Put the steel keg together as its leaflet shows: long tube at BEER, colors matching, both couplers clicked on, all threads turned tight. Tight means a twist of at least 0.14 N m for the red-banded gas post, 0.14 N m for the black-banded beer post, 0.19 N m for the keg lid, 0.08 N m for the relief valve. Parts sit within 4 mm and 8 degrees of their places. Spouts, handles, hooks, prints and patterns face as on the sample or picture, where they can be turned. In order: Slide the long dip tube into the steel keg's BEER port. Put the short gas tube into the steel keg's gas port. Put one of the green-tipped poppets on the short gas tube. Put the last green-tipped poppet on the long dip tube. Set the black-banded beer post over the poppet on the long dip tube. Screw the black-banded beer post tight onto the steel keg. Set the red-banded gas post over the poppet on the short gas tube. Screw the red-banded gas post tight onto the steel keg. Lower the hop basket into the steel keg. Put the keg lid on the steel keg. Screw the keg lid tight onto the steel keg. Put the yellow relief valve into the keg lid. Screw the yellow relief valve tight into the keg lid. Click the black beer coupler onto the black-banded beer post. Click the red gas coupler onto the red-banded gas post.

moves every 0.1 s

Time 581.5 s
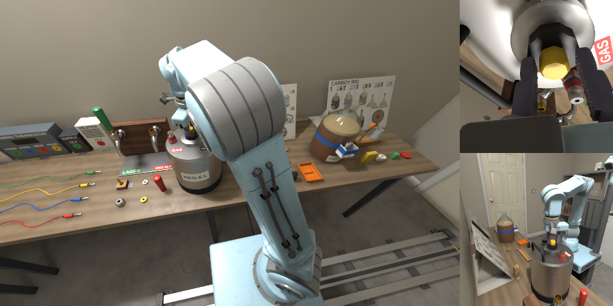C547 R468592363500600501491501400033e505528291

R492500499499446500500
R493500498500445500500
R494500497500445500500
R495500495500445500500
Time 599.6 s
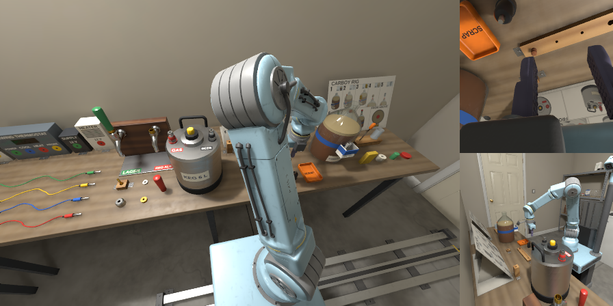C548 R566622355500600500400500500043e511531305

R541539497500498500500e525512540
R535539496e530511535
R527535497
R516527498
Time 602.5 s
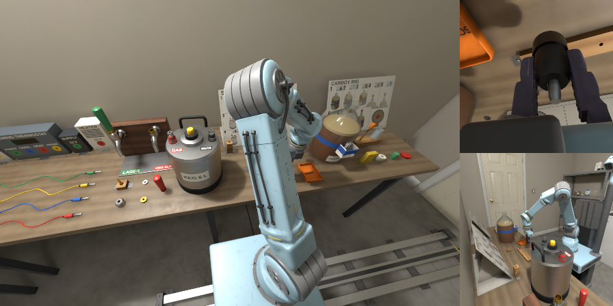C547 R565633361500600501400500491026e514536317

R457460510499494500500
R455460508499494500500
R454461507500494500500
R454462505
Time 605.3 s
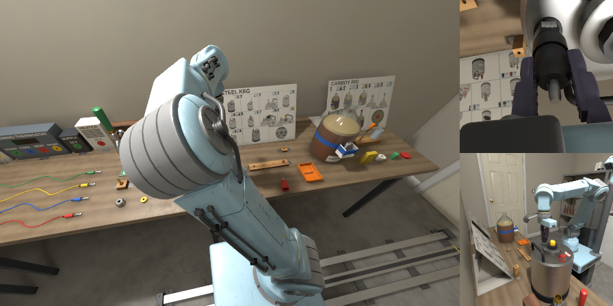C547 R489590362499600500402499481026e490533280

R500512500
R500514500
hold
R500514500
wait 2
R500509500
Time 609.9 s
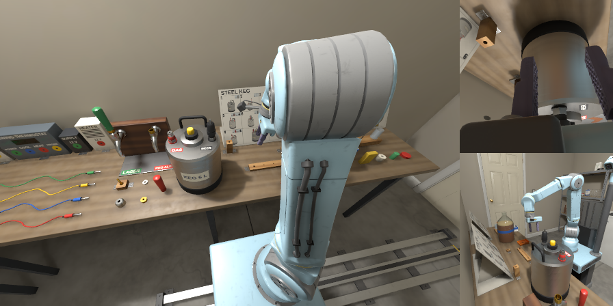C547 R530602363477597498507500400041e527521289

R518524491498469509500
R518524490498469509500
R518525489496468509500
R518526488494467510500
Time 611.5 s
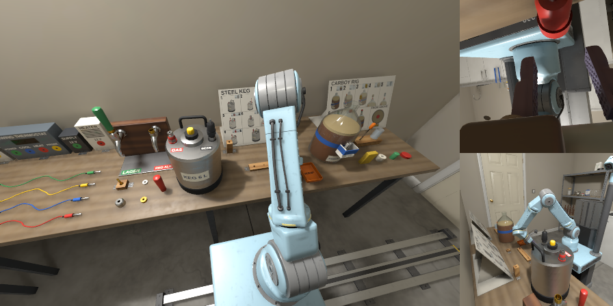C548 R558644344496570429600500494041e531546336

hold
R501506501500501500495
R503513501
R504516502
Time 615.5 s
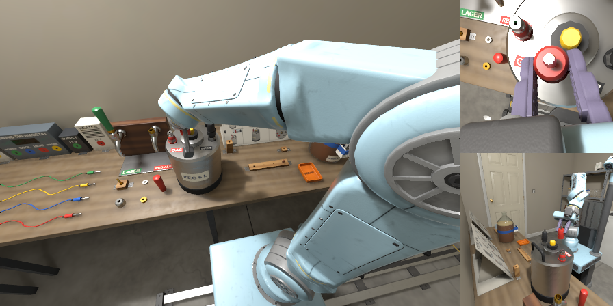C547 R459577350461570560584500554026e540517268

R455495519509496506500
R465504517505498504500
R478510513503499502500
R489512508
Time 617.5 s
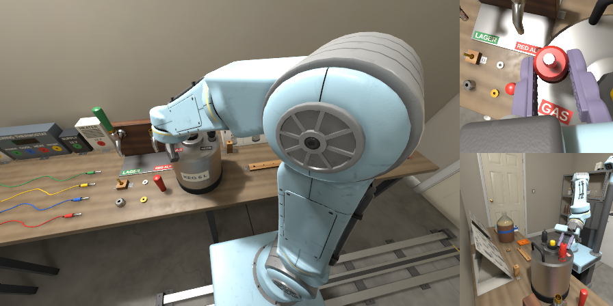C547 R446588356455561565582499557026e525519278

R500515501497500499500
R500515501
hold
hold
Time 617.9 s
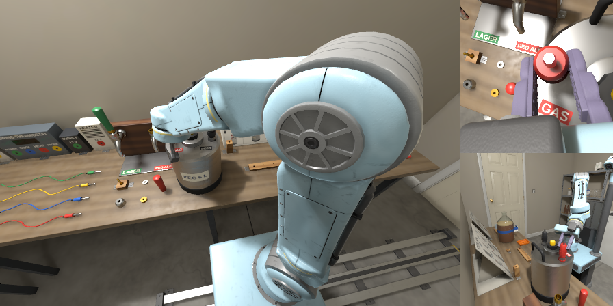C547 R446588356455562565582499558026e525519278

R500509501
R500504501
R500501501
R500499500
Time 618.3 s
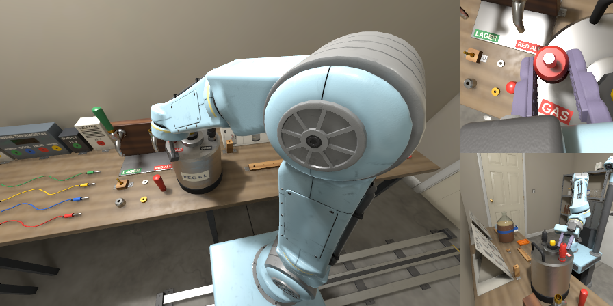C547 R446588356455563564582500558026e526519278

hold
hold
R500500500500500500500
hold
hold
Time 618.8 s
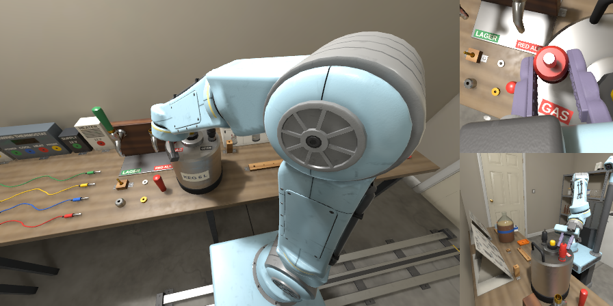C547 R446588356455563564582500558026e526519278

hold
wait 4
R500500500500500500510
R500500500500500500509
R500499500
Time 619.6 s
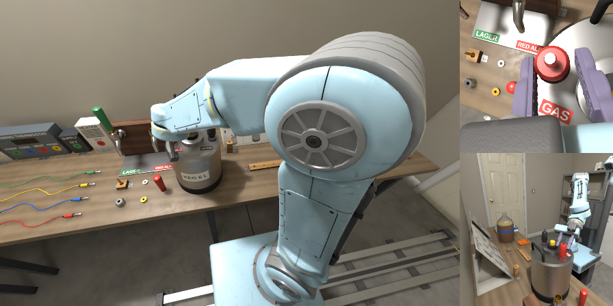C547 R446588356455563564582500558035e526519278

R500499500
R500499500499501499503
hold
R500500500500500500500
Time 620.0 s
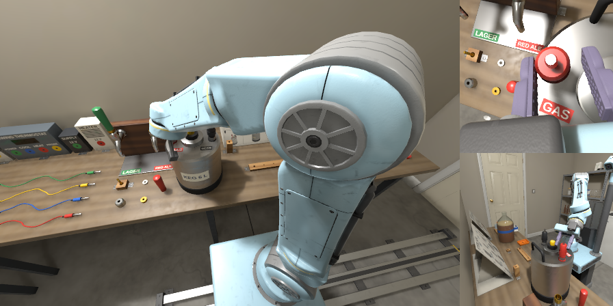C547 R446588356456564563582500557038e526519278

hold
R498499499
R498499498
hold
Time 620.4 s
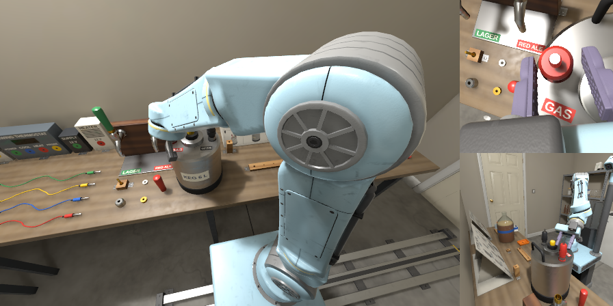C547 R445587356456563563582500557038e526519278

R500500500
hold
hold
R500495500
R500487500
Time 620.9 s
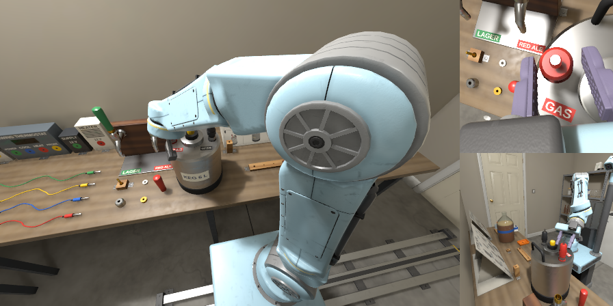C548 R445586356456563563582500557038e526519278

R500479500
R500474500500500500503
R500475501497500497500
R501480501492500494500
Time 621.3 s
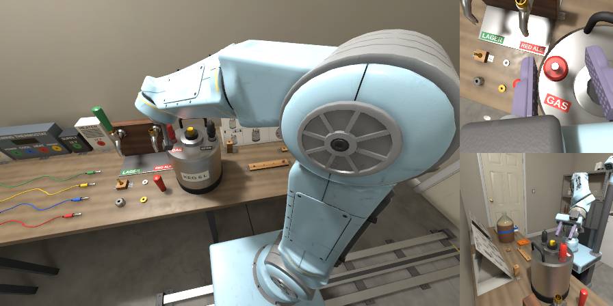C547 R445575356458567561582500557041e529519276

R500485500487500491513
R501485498484500489500
R502484496482499487500
R504485494482499487500
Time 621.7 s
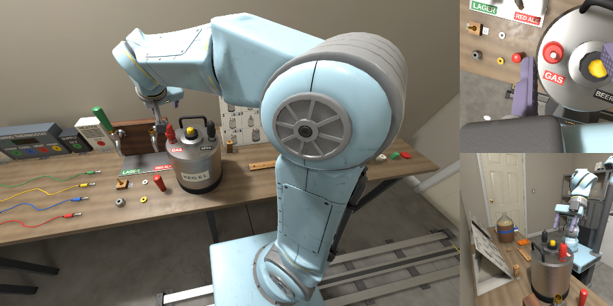C547 R446568354471586542582500557054e525520281

R505485491484500489500
R506488491488500492500
R506492492493500495500
R504497496
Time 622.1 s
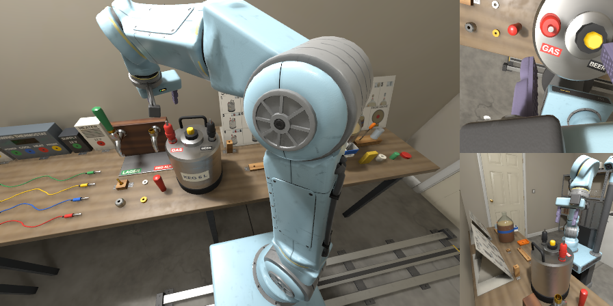C548 R448564351480594529582500557054e522521285

R502499498
hold
hold
hold
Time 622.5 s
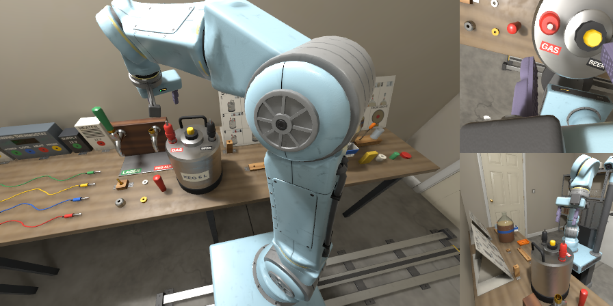C547 R449564351480594529582500557054e522521285

hold
hold
hold
hold
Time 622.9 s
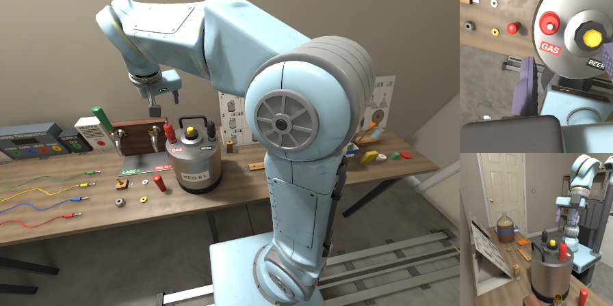C547 R449564351480594529582500557054e522521285

done
